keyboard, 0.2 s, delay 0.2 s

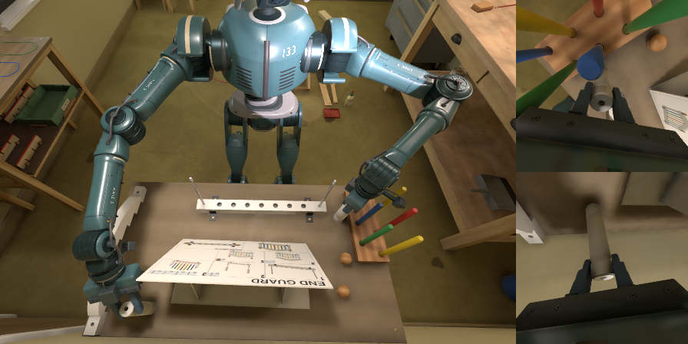R -318 678 -11, 16 79 -59, 97 -1 25, 34. L 296 681 272, 0 100 0, -72 0 -70, 33. Base. Camera 807, 0 87 50, 100 -1 0

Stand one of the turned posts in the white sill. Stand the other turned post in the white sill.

R> a1 r20 w2 q1 x34 L> a3 r11 s14 x33
